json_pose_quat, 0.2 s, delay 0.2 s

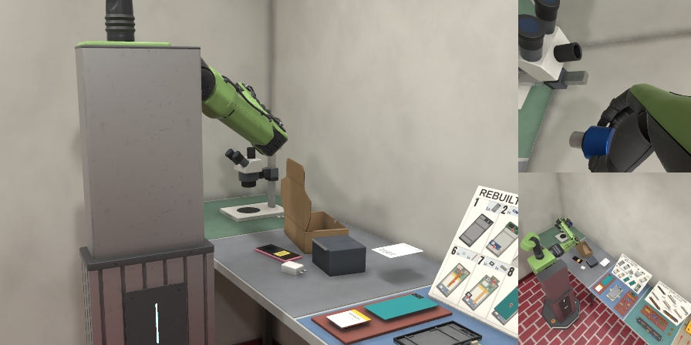R 487 -626 319, -32 -65 -69, 89 -45 2, 37, tips 15 20 124, 24 73 125, 6 72 125, -10 43 56. Base. Camera -1231 276 561, 88 -43 -19, -44 -90 0
{"arm": {"position": [0.487, -0.626, 0.319], "rotation": [0.212, 0.785, 0.478, -0.333], "gripper": 0.037, "thumb": [0.015, 0.020, 0.124], "index": [0.024, 0.073, 0.125], "middle": [0.006, 0.072, 0.125], "ring": [-0.010, 0.043, 0.056]}, "base": [0.000, 0.000, 0.000]}

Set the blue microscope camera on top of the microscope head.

{"arm": {"position": [0.485, -0.626, 0.321], "rotation": [0.213, 0.785, 0.477, -0.333], "gripper": 0.022, "thumb": [0.017, 0.043, 0.119], "index": [0.023, 0.060, 0.122], "middle": [0.006, 0.062, 0.122]}, "base": [0.079, 0.003, 0.074]}
